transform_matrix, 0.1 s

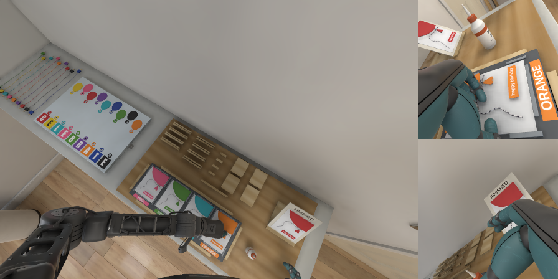R -23 -251 145, 63 76 -13, 77 -64 -1, 96, tips 16 -12 123, 24 106 124, 6 106 126, -10 40 66. L 115 -23 21, -1 -3 -100, 13 99 -3, 17, tips 17 -25 106, 17 -70 108, 6 -43 74, -10 -40 66. Base. Head 3 69. Camera 216 3 874, 36 2 -93, 4 -100 0
right matrix: 0.096 0.767 0.634 -0.023 0.094 -0.641 0.762 -0.251 0.991 -0.013 -0.133 0.145; gripper: 0.096; thumb: 0.016 -0.012 0.123; index: 0.024 0.106 0.124; middle: 0.006 0.106 0.126; ring: -0.010 0.040 0.066
left matrix: -0.991 0.130 -0.006 0.115 0.130 0.991 -0.025 -0.023 0.002 -0.026 -1.000 0.021; gripper: 0.017; thumb: 0.017 -0.025 0.106; index: 0.017 -0.070 0.108; middle: 0.006 -0.043 0.074; ring: -0.010 -0.040 0.066
base: 0.000 0.000 0.000
head: 0.045 1.201

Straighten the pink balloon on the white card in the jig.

right thumb: 0.015 -0.012 0.123; middle: 0.006 0.106 0.125; ring: -0.010 0.040 0.065
left matrix: -0.991 0.130 -0.006 0.115 0.130 0.991 -0.025 -0.023 0.002 -0.026 -1.000 0.024; ring: -0.010 -0.040 0.065
head: 0.043 1.201
